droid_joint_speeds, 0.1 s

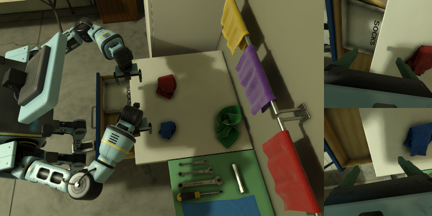R joints 140 32 -90 86 -80 98 -36, 580 -175 215, 0 -1 -100, 100 0 0, 110. L joints 138 28 -89 87 100 -98 -31, 569 136 210, -1 1 -100, 100 -1 -1, 110. Torso joints 252. Base. Camera 645 -549 1212, 6 44 -90, 99 -16 -1

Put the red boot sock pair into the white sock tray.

[-0.02, -0.03, -0.01, -0.09, -0.01, -0.01, -0.05, 0.00, -0.02, -0.03, -0.02, -0.08, -0.01, 0.01, -0.06, 0.00, 0.000, 0.025, 0.000, 0.00]
